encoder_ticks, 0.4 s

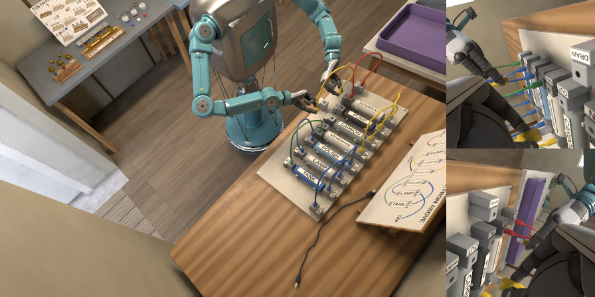R joints 51 47 -67 108 47 -22 -59, 544 -101 163, 87 14 -48, -17 99 -1, 2, tips 17 34 124, 16 59 125, 6 45 63. L joints 40 28 -48 99 50 -34 -77, 567 40 154, 86 -16 -48, 18 98 -2, 3, tips 16 -34 124, 16 -59 125, 6 -45 63. Torso joints 360. Base. Camera 872 -740 1147, -45 21 -87, 70 69 -20
2629,2586,1289,3277,2583,1800,1381,2,17,34,124,16,59,125,6,45,63,2500,2370,1499,3176,2619,1663,1175,3,16,-34,124,16,-59,125,6,-45,63,360,0,0,2048

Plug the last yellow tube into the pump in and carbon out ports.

2653,2564,1247,3208,2624,1848,1338,0,19,52,118,19,43,119,6,45,63,2536,2345,1439,3030,2743,1765,1043,0,17,-49,119,18,-42,119,6,-45,64,360,0,0,2048
